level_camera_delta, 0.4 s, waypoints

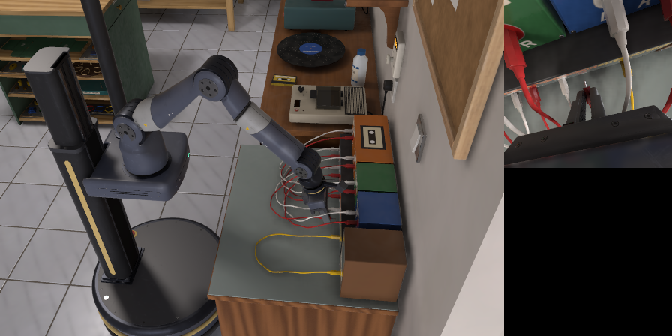R 175 1109 973, 30 95 -4, -13 0 -99, 11. Base. Camera 1154, -3 68 73, 100 5 0

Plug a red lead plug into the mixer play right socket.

R504500498500500501489 B500500500
